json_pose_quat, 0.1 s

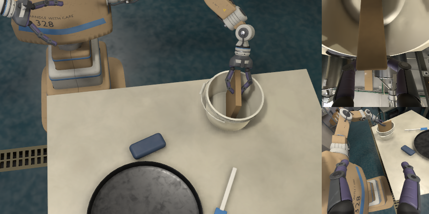R 280 19 463, 2 83 -55, 92 -23 -31, 126, tips 0 -74 146, 0 74 147. L 469 686 178, 72 -17 -67, 22 97 -1, 17, tips 0 17 145, 0 -17 146. Camera 1212 210 1529, -46 10 -88, 14 99 4
{"right": {"position": [0.280, 0.019, 0.463], "rotation": [0.390, -0.735, -0.485, -0.270], "gripper": 0.126, "thumb": [0.000, -0.074, 0.146], "index": [0.000, 0.074, 0.147]}, "left": {"position": [0.469, 0.686, 0.178], "rotation": [0.402, 0.101, 0.909, -0.049], "gripper": 0.017, "thumb": [0.000, 0.017, 0.145], "index": [0.000, -0.017, 0.146]}}

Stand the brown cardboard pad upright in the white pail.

{"right": {"rotation": [0.390, -0.734, -0.485, -0.271]}, "left": {"position": [0.470, 0.686, 0.176], "rotation": [0.402, 0.101, 0.909, -0.048], "gripper": 0.002, "thumb": [0.000, 0.005, 0.141], "index": [0.000, 0.001, 0.139]}}
